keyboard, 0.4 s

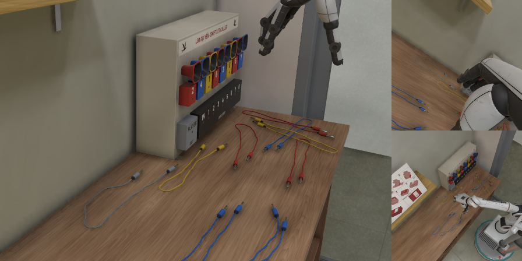R 243 245 1093, 0 100 0, -90 0 43, 136, tips 21 -15 175, 30 148 177, 6 149 178, -18 150 173, -40 147 146. Base. Camera 684, 2 37 93, 100 -4 0

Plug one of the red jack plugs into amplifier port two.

> x11 index -5 0 0 middle 0 -45 -12 ring 0 -37 -4 little 1 -17 5
